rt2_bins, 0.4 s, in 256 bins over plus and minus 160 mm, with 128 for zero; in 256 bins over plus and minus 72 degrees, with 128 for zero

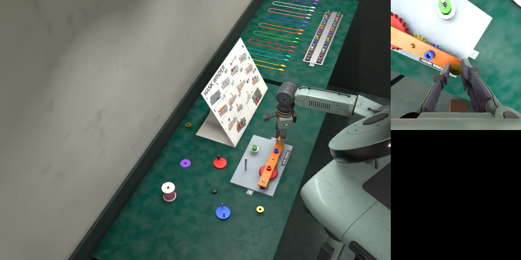R 610 -206 73, 0 0 -100, 82 -57 0, 25. Base. Camera -140 713 1361, 57 -38 -73, -60 -80 -6

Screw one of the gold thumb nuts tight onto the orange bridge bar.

0 127 128 127 128 128 127 181 128 128 128
